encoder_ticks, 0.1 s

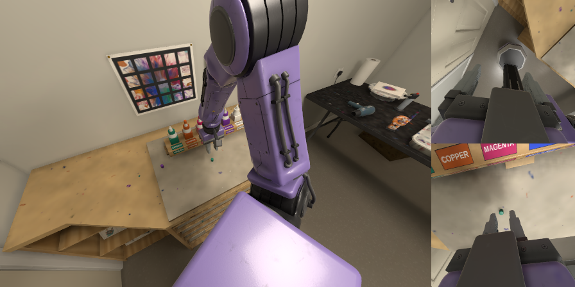R joints 159 1 -25 128 24 -38 -3, 371 -383 968, 0 -1 -100, -40 -92 0, 28. L joints 156 52 62 114 -1 -125 101, 360 201 1229, 0 0 -100, 0 -100 0, 94. Torso joints 765. Base. Head -52 48. Camera 98 -61 1479, 41 -52 -75, -79 -62 0
3856,2062,1759,3504,2321,1614,2018,28,3823,2645,2759,3349,2037,621,3193,94,765,0,0,2048,1457,2599

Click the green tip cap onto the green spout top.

3845,2066,1779,3536,2319,1666,2007,28,3823,2645,2759,3349,2037,621,3193,94,766,0,0,2048,1457,2599
